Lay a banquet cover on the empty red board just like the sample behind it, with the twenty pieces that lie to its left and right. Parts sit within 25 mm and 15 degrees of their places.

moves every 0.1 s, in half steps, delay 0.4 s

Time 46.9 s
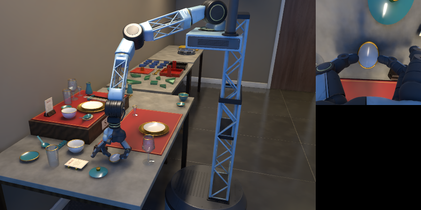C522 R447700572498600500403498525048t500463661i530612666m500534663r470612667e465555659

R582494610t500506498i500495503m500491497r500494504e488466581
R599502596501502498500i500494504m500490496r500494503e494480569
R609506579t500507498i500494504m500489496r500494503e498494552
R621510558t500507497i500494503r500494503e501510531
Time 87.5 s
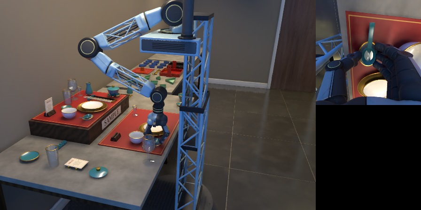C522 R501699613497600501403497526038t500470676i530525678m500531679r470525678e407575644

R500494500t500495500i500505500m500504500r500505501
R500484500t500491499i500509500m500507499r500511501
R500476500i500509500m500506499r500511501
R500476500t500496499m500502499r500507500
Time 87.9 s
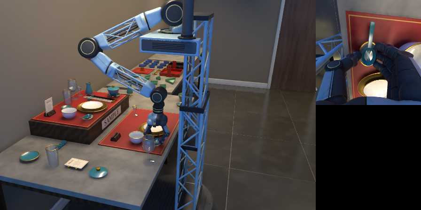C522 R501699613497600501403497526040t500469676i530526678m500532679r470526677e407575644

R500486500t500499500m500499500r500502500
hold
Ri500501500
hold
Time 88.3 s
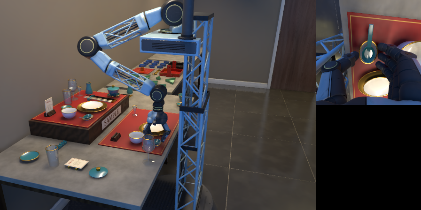C522 R501696613497600501403497526054t500461676i530535678m500538678r470536678e406573645

R500496500500498500500t500498500i500502500m500502500r500502500
R495478497500494500500t500495500i500506500m500505500r500505500
R484460492500486502500t500491500i500509500m500509500r500509500
R463452482499468504500
R444452474497450505500
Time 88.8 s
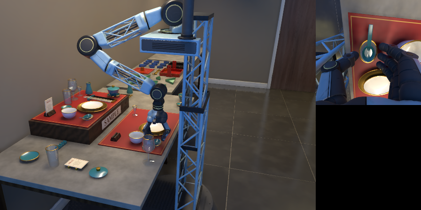C522 R501695613497600501403497525053t500461676i530537678m500537678r470537678e406572645

R431458469497440503500
R427466470496436501500e485368440
R421474472494436499500e487374472
R417480473493438498500e493376479
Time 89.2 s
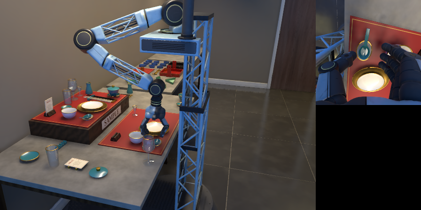C522 R494686610495600499400495504068t500453676i530545678m500545678r470545678e402557635

R414482476495440495500e503372468
R411486474496442493500e512374458
R408486475500448492500e523382449
R404490478502452491500
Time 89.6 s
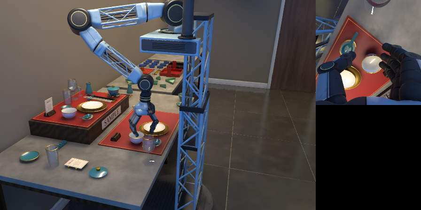C522 R478680603497600492409494459070t500452676i530545678m500545678r470545678e399530626

R394490478502456493500
R384490479505462495500
R373490484505474495500
R365492487503486497500
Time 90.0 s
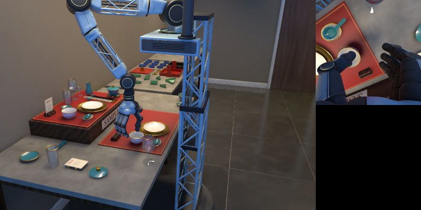C522 R462678599505600491428497431070t500452676i530545678m500546678r470545678e402511619

R361494497502504500500
R361496503500520502500
R362498509499540506500
R364500515500556508500
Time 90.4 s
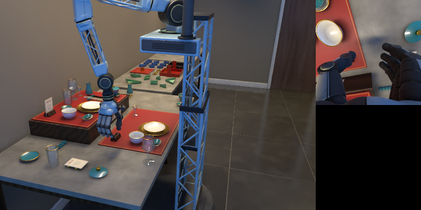C522 R434676594511599496447502415070t500452676i530545678m500546678r470545678e410493606

R365504520500572508500
R366508526500584510500
R373514529504590509500
R382520531508592506500e514540439
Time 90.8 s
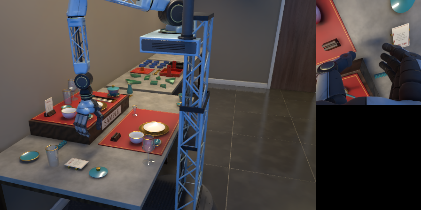C522 R405675595507600494428501431070t500452676i530545678m500546678r470545678e409491610

R398532529509586504500e521560417
R412544526509576502500e521580419
R439548521504556501500e514582441
R466548514502532501500e507566469
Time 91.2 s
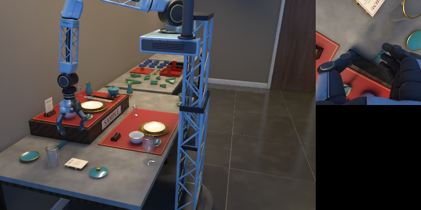C522 R378678601499600495401498487070t500452676i530545678m500546678r470545678e409497606

R487532507502512501500e500538492
R499516502e500516498
R500502502500500502500
hold
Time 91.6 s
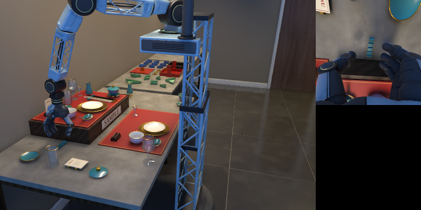C522 R364687605498600500404498528070t500452676i530545678m500546678r470545678e412512594

Rt500501500i500499500m500499500r500499500
R500510502t500504500i500496500m500496500r500496500
R499526502500502500500t500505500i500495500m500495500r500495500
R499542502t500505500i500495500m500495500r500495500
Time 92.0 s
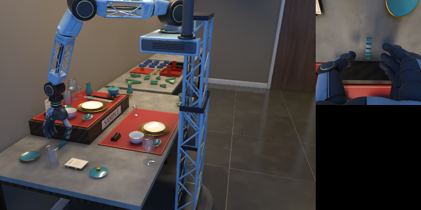C522 R364689605498600501405498530070t500452676i530545678m500546678r470545678e412514594

R499550502500502502500t500505500i500495500m500495500r500495500
R501548504t500505500i500495500m500495500r500495500
R500538502t500505500i500495500m500495500r500495500
R500526500t500505500i500495500m500495500r500495500
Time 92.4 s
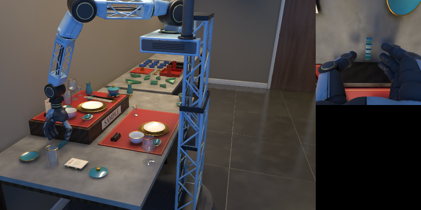C522 R363694606498600501405498530062t500456676i530541678m500541678r470541678e411519594

R500520500t500505500i500495500m500495500r500495500
R500510500t500505500i500495500m500495500r500495500
Rt500505500i500495500m500495500r500495500
Rt500505500i500495500m500495500r500495500
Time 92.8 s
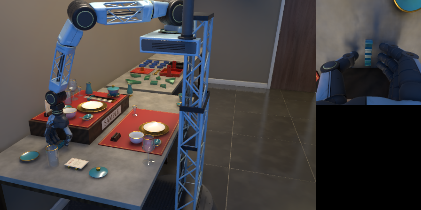C522 R363702606497600501405497531052t500461676i530536678m500536678r470536678e411527595

Rt500505500i500495500m500495500r500495500
Rt500505500i500495500m500495500r500495500
Rt500505500i500495500m500495500r500495500
Rt500505500i500495500m500495500r500495500
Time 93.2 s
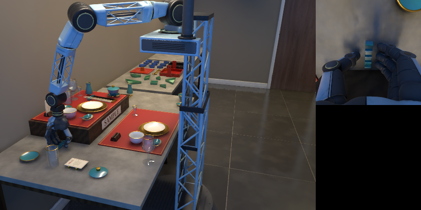C522 R363704606497600501405497531041t500466676i530530678m500530678r470530678e410528596

Rt500505500i500495500m500495500r500495500
Rt500505500i500495500m500495500r500495500
Rt500505500i500495500m500495500r500495500
Rt500505500i500495500m500495500r500495500
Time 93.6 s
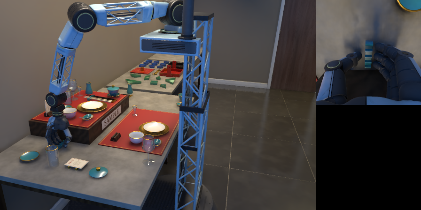C522 R363704606497600501405497531030t500471676i530524678m500524678r470524678e410528596

Rt500505500i500495500m500495500r500495500
Rt500505500i500495500m500495500r500495500
R500488502t500501500i500499500m500499500r500499500
R500468502t500504498i500499499m500499499r500499499
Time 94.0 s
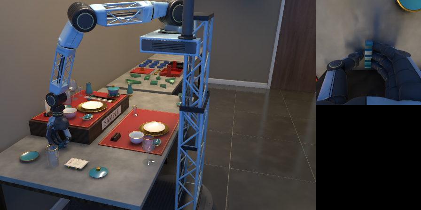C522 R363704606497600501405497531021t500475676i530519678m500519678r470519678e410528596

R500434502t500507497i500498498m500498498r500498498e504438493
R505400503t500509496i500496498m500496498r500496498e510406489
R510376508t500508497e515384492
R517366512
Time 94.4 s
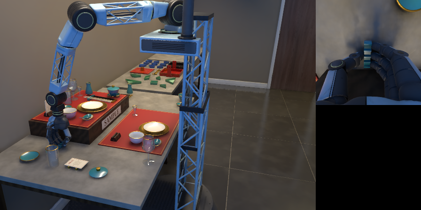C522 R363701606497600501405497531017t500476677i530517679m500517679r470517679e410525596

R532368523
R545372534
R564394552
R582420567
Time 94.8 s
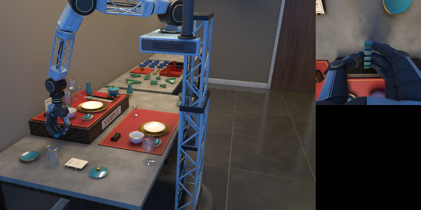C522 R365678607496600501405496531016t500478675i530517678m500517678r470517678e413502596

R587454570
R581484563
R571506555
R564516550
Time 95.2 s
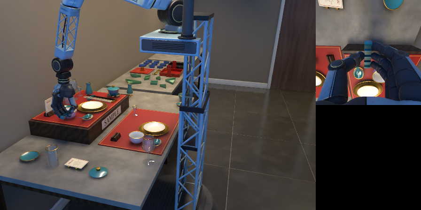C522 R378655617496600501405496531016t500478675i530517678m500517678r470517678e416476607

R559518547
R558518546
R559520547500500498500
R561522549e482528620
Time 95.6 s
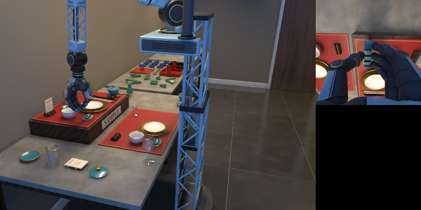C522 R393655629496600501405496531016t500478675i530517678m500517678r470517678e411470628

R566524550e485534627
R569524555e491540626
R578528559e495546625
R583530564
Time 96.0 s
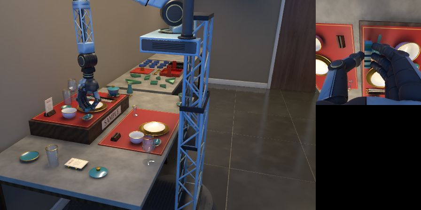C522 R403658637497600501405497531016t500478675i530517678m500517678r470517678e407473645

R591532570
R595532576
R601536578
R604538580
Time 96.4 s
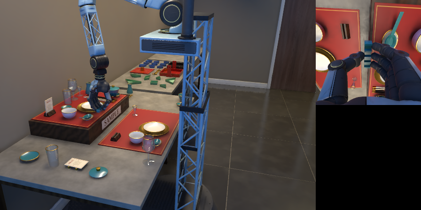C522 R418663649497600501405497531016t500478675i530517678m500517678r470517678e405481671

R606538581500498500500
R607538583e553574625
R609542583e563576625
R609544583e571574616
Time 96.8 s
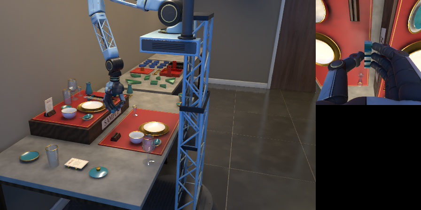C522 R441672667497600501405497531016t500478675i530517678m500517678r470517678e410498704

R606548581e580574608
R604552580e585568603
R596554575
R589558569
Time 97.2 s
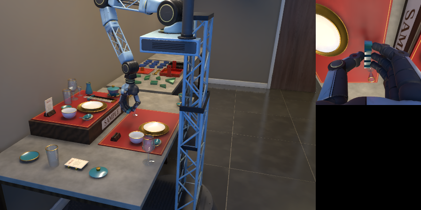C522 R463680684497600500405497530016t500478675i530517678m500517678r470517678e422514730

R566558550
R538550530
R516538515
R505528503
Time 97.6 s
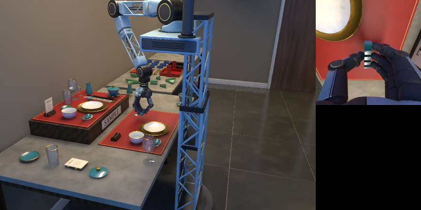C522 R481690698497600500405497530016t500478675i530517678m500517678r470517678e436525746

R500516500
hold
hold
hold
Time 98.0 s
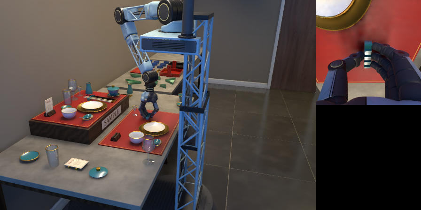C522 R488701704497600501405497530016t500478675i530517678m500517678r470517678e445537753

hold
R500500500t500504499i500497499m500497499r500497499
Rt500501500i500499500m500499500r500499500
R500502500t500499500i500501500m500501500r500501500
hold
Rt500499500i500501500m500501500r500501500
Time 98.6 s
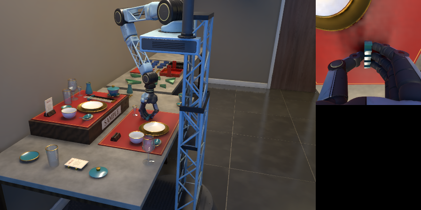C522 R488701704497600501405497530016t500478675i530517678m500517678r470517678e445537752

R500496500i500502500m500502500r500502500
R500480500t500496500i500504500m500504500r500504500
R501460504t500492500i500509500m500509500r500509500
R502436526t500489500i500512500m500511500r500512500
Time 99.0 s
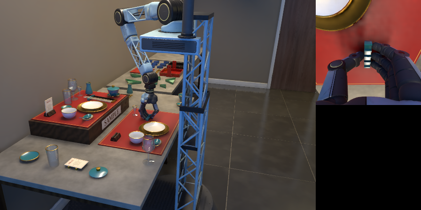C522 R488702704497600501405497530019t500476676i530518678m500518678r470518678e445538752

R505420554t500488500i500513500m500513500r500513500
R508426591t500488500i500513500m500513500r500513500
R505444616t500488500i500512500m500512500r500512500
R501464633t500488500i500512500m500512500r500512500e579400538
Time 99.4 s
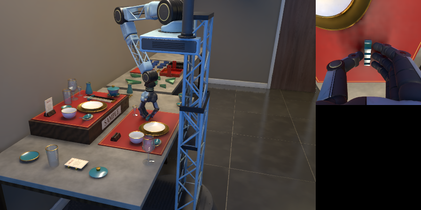C522 R488696704497600501405497530029t500472676i530524678m500524678r470524678e445530753

R497476641500500498500t500487500i500512500m500512500r500512500e585418535
R493486640t500488500i500511500m500512500r500511500
R488490639t500492500i500508500m500508500r500508500
R482494638t500496500
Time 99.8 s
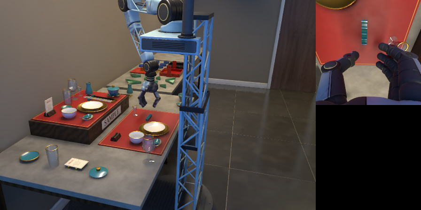C522 R489683721497600501405497530054t500460676i530537678m500537678r470537678e453512759

R478494639
R471494637
R467494636
R460494633
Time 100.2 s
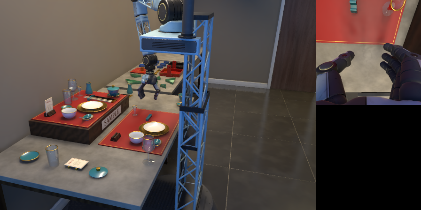C522 R487680753498600500405498530081t500446676i530551678m500551678r470551678e474496767

R458494632
R451494629
R447494628
R442494625502500500500
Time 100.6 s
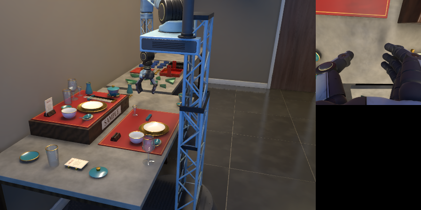C522 R481679778498600500405498530083t500446676i530552678m500552678r470552678e485494770

R437494624
R430494620
R428494618
R427494608
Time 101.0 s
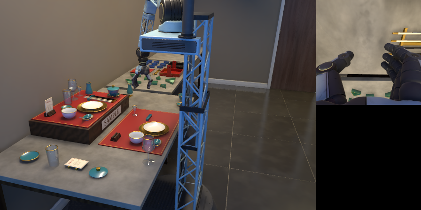C522 R469678808498600500405498530083t500446676i530552678m500552678r470552678e496502775

R431496597
R444496575
R461498551
R482498527
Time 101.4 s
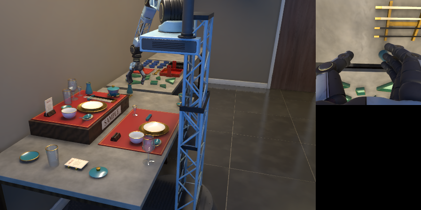C522 R457676831498600500405499530083t500446676i530552678m500552678r470552678e494512776

hold
hold
R498500499
R498502499t500501500i500499500m500499500r500499500
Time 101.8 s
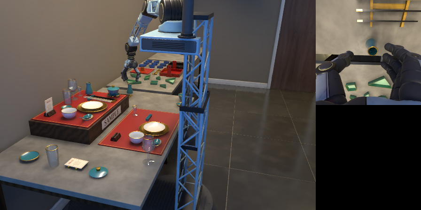C522 R445676848498600500405498530083t500446676i530552678m500552678r470552678e489527775

R496512499t500505500i500495500m500495500r500495500
R491524498t500508500i500492500m500492500r500492500
R487538499t500511500i500489500m500489500r500489500
R487544499t500512500i500488500m500489500r500488500
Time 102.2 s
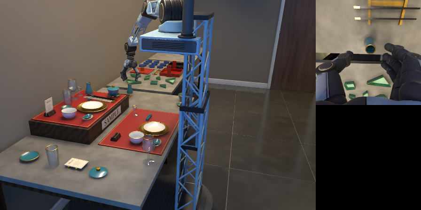C522 R444676848498600501405498530083t500446676i530552678m500552678r470552678e489527775

R494540499t500512500i500488500m500488500r500488500
R498530500t500512500i500488500m500488500r500488500
R500522500t500512500i500488500m500488500r500488500
R500516500t500512500i500488500m500488500r500488500
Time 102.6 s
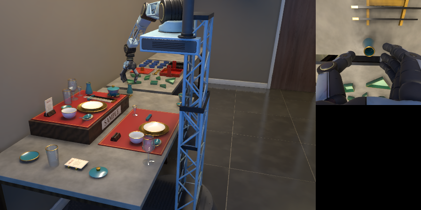C522 R443680848498600500405498530069t500452676i530545678m500545678r470545678e487532774

R500510500t500513500i500488500m500488500r500488500
R500502500t500513500i500488500m500488500r500488500
Rt500502499i500500499m500498499r500500499
Rt500504497i500502499m500496497r500502499
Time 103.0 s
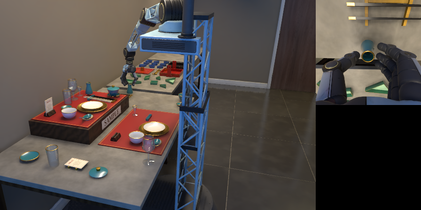C522 R442688848498600500405498530038t500467676i530529678m500529678r470529678e486541773

Rt500508495i500502498m500493496r500501498
Rt500509496i500499499
Rt500509497i500497499m500491497r500497499
Rm500490498
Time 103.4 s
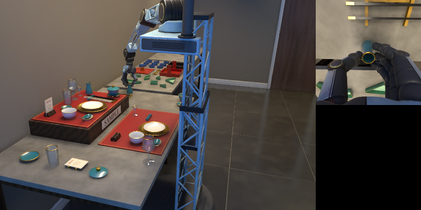C522 R442688848498600501405498530029t500473678i530518678m500526680r470518678e486541773

R500498500t500507498
R500484498m500489497
R502468491
R510460467
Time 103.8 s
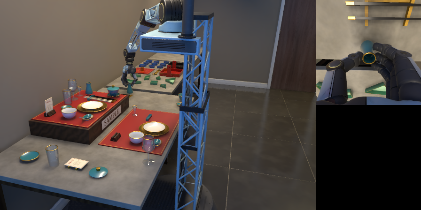C522 R442689848498600501405498530029t500475675i530519677m500527678r470519676e486541773

R520464438
R526470413
R529478400
R535484389
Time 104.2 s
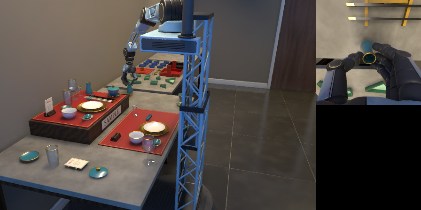C522 R442685847498600501405498530029t500475675i530519676m500527679r470518676e487533774

R537486380498498499500
R537488374
R537492372
R537494372
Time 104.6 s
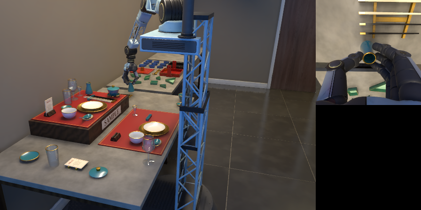C522 R448679828498600502405497530029t500475675i530519676m500527679r470518676e487512774

R539496371
R539496371
R539498371
R537500372
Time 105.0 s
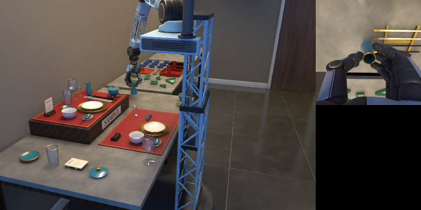C522 R456677803498600501404498529029t500475675i530518676m500527679r470518676e481498770

R537502372
R537506372
R539510371
R536518378
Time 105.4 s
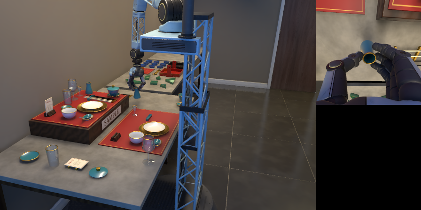C522 R463676779498600501404498529029t500475675i530518676m500527679r470518676e473492765

R533526391t500506499m500488496
R525532418
R516536449
R506534476
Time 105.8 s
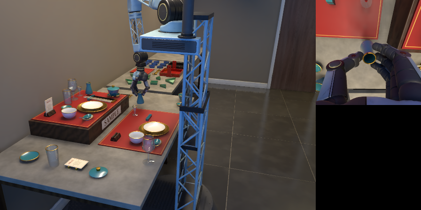C522 R473678749498600501404498529029t500475675i530518676m500527679r470518676e456495757

R502528491
R500516500
R498506500
hold
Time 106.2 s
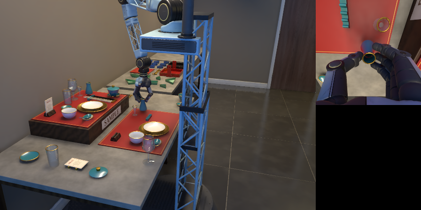C522 R477685735498600501404498529029t500474676i530518676m500526678r470518676e449506755

hold
R499504502t500506498m500492498
Rt500502499m500497499
R500506500t500499500m500501500
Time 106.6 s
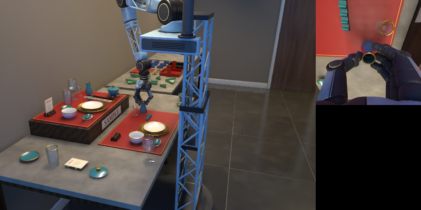C522 R477687734499600501404498529028t500474676i530518676m500526678r470518676e448508755

Ri500501500r500501500
R500502500t500499500i500502500m500501500r500502500
Rt500499500m500501500
Rt500496500i500504500m500503500r500504500
R500496500t500493500i500509501m500506500r500509501
